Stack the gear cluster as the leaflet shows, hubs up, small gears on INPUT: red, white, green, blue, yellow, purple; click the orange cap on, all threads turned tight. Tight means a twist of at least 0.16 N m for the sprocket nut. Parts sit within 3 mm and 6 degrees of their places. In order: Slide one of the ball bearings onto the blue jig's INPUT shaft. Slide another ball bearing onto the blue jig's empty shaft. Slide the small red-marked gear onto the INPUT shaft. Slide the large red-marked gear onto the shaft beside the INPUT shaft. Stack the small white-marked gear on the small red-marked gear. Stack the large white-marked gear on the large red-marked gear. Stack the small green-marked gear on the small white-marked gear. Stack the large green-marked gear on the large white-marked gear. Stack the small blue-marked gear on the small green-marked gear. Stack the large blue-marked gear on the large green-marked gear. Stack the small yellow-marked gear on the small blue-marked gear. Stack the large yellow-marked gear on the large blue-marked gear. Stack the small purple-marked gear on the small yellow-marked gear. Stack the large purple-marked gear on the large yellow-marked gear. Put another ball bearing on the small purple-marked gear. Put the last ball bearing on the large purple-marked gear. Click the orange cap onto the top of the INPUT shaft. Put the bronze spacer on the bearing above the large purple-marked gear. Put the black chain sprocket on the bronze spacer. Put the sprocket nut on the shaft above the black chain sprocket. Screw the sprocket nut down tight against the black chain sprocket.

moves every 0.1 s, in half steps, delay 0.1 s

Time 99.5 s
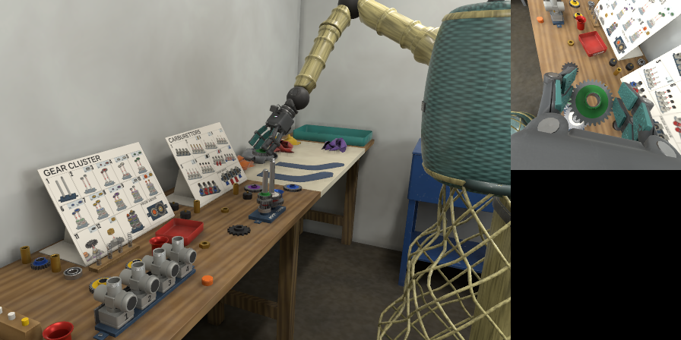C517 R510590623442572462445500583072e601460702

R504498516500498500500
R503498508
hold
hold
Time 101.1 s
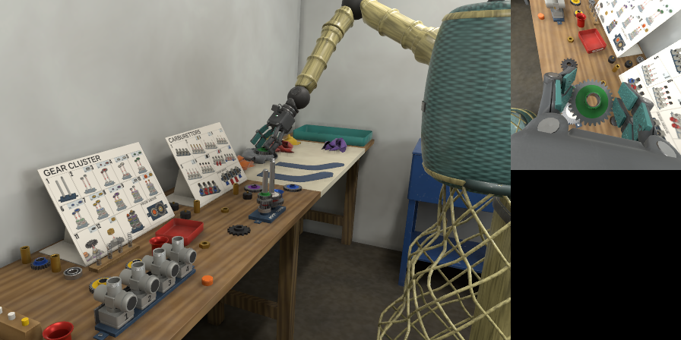C517 R511590626442572461444500583072e603460703

R522500487
R533504479
R537508476
R526516482502498498500
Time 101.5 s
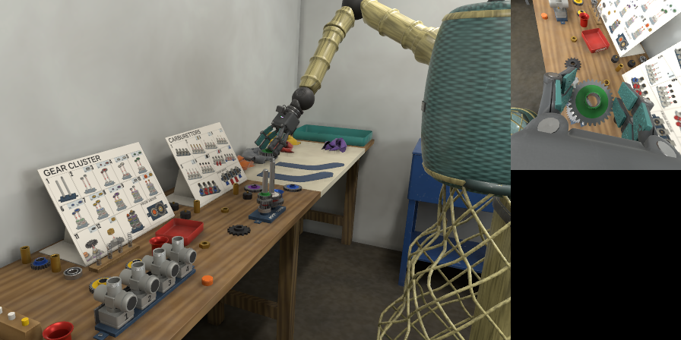C517 R517592622442572461444500583072e603460704

R511520492
R502522498
R500518500
R502518500
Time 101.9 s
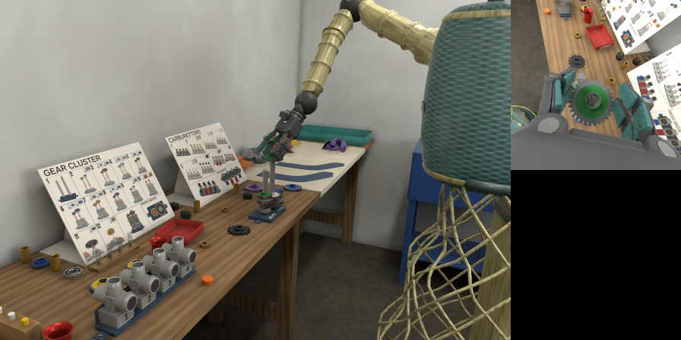C517 R518596621443573461443500582072e600463704

R502522500
R500538498
R500556500
R500570500e485580522
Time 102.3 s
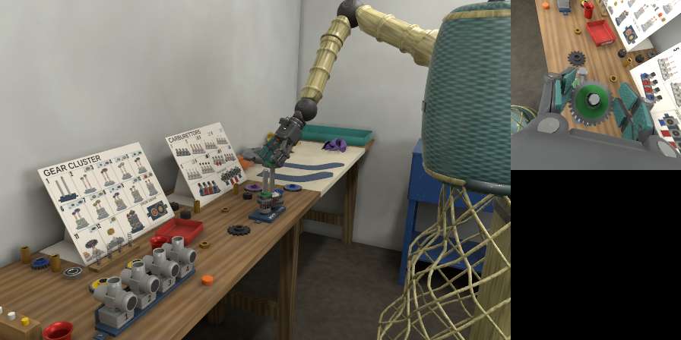C517 R518605621443573461444500583072e597471705

R502580498498500502500e485592524
R502580500e484586517
R502572500e485576508
R502552498e491556505
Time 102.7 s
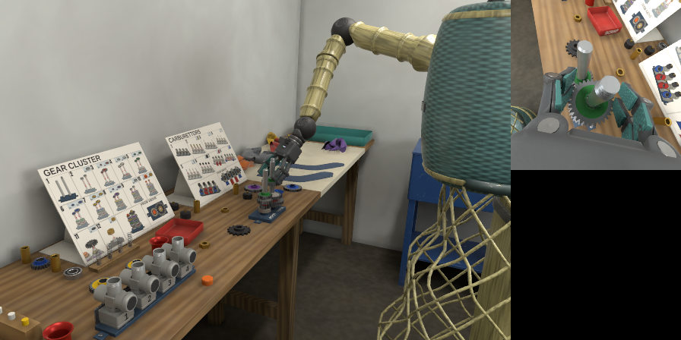C517 R518622621443572461443500582072e594490709

R502530498
R502512500
R500506498500500498510
R500502498500500500507
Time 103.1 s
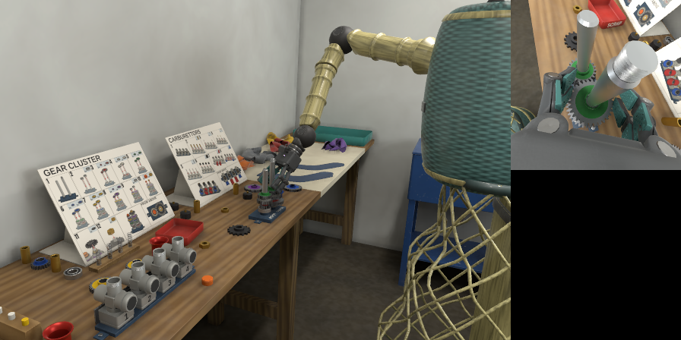C517 R518627621443572461444500583078e593495709

hold
R502502500
hold
hold
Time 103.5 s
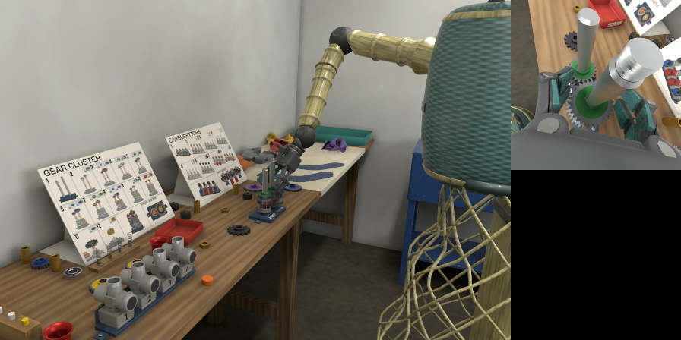C517 R518628621443572461444500583079e593495709

hold
R500488498
R500474500
R500454500
R502436498
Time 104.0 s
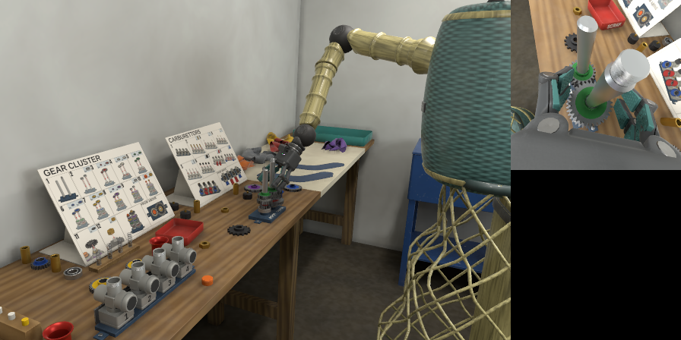C517 R518624621443572461444500583079e594490709

R502420498
R500410498
R500414500
R500426500e522426485
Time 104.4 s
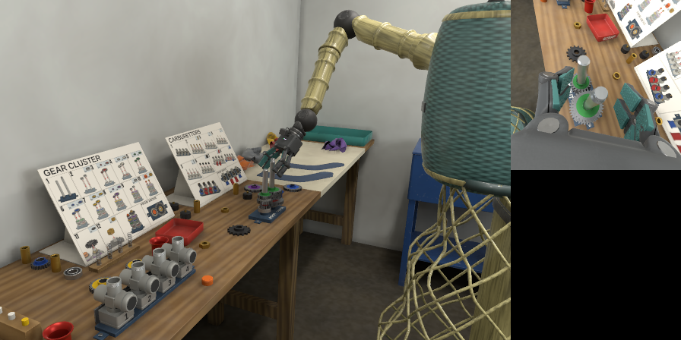C517 R518606621442572461444500583079e599472706

R500442500e518442487
R498454498e514456488
R498468498e511470490
R500480500e507482495
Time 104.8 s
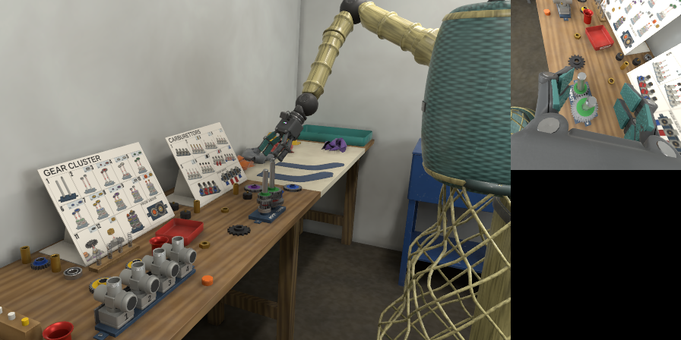C517 R518594621442572461444500583079e602462704

Re504492497
hold
R500500498
hold
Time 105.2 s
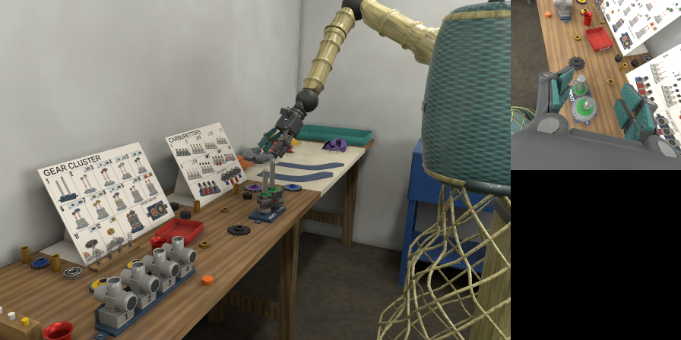C517 R518593621443572461444500583079e603461704

B500500501
B500500506
B500500516
B500500528
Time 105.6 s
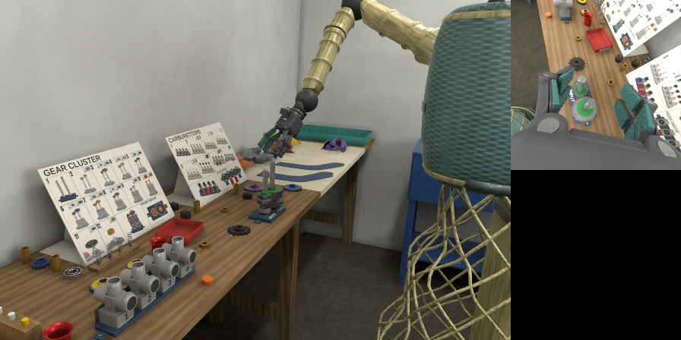C517 R517592619443572460443500582079e599461702

R497500496 B500500538
R497500494 B500500548
B500500557
R499500496 B500500565
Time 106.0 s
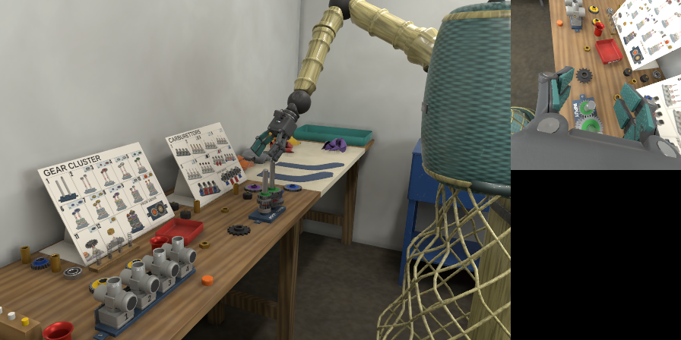C517 R510592598449572453433500574079e579461689

B500500570
B500500575
B500500578
R502498498 B500500579
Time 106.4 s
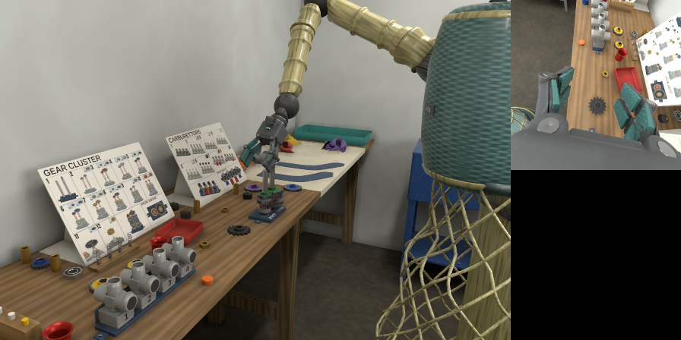C517 R504593561460572443418500558079e551461663

B500500577
B500500575
B500500571
B500500565
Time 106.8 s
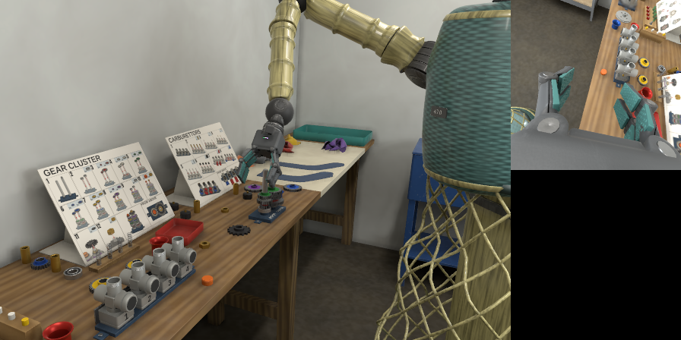C517 R506593520474572436407500537079e529460631

B500500557
B500500548
R500498502 B500500539
R501498504 B500500528
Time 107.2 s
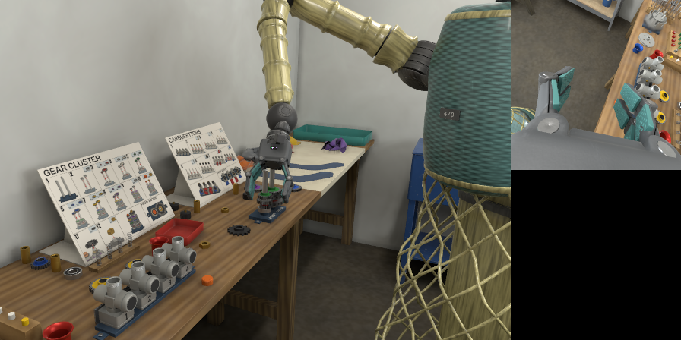C517 R514593492485572432402500522079e519460608

B500500517
R501500504 B501500506
B506500500
B514500499
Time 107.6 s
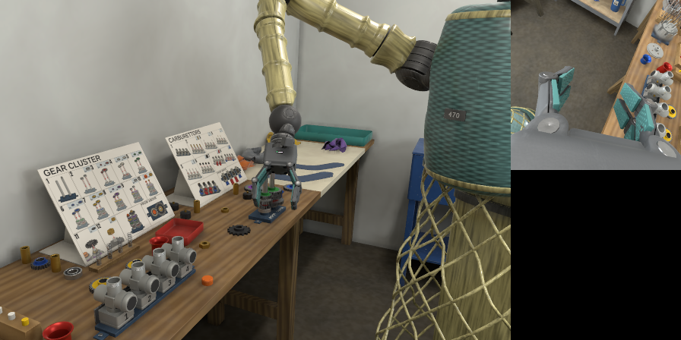C517 R516592486488572432402500518079e516461603

B523500499
R495504495 B532500499
B540500499
B547500500
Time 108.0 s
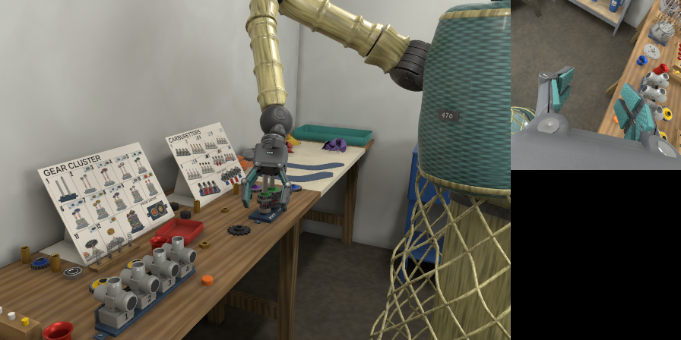C517 R507592480487572431402500518079e505461597

B553500500
B557500499
R500502498502500500500 B561500499
R500500500 B563500500
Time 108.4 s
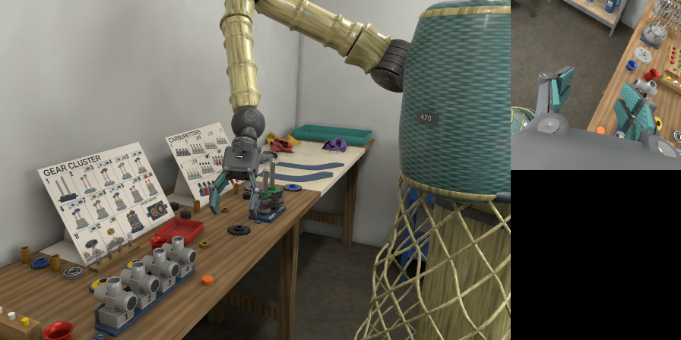C517 R487593468487572432402500518079e485460583

B564500500
B564500500
B561500500
B558500500
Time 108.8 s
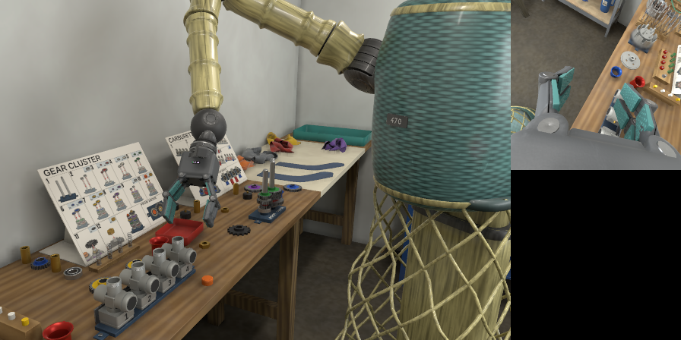C517 R463593453487572432402500518079e462460568

B553500500
B548500499
B541500499
B533500500
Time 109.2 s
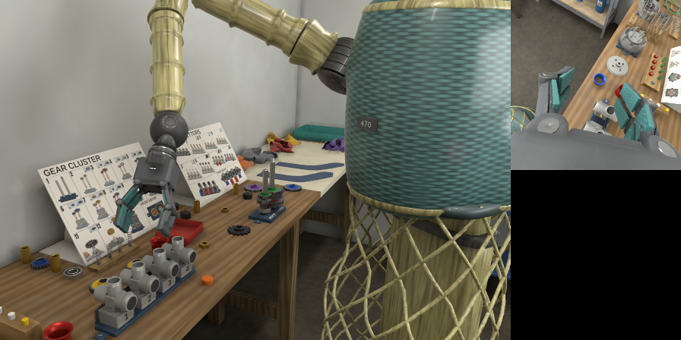C517 R444593441487572432402500518079e444460557

B525500500
B516500500
B507500499
B502500492
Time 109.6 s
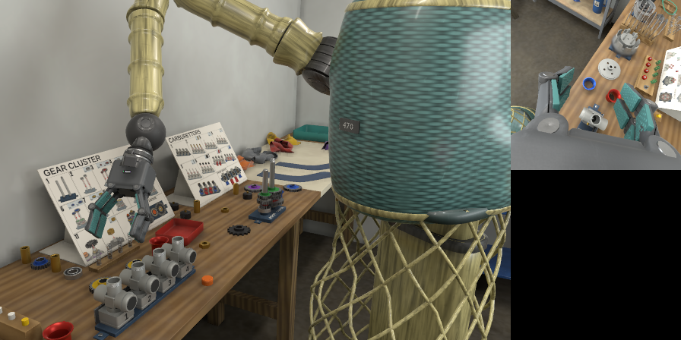C517 R436593436488572432402500518079e438460554

B500500476
R500498502 B499500458
R499500504 B499500445
B500500439
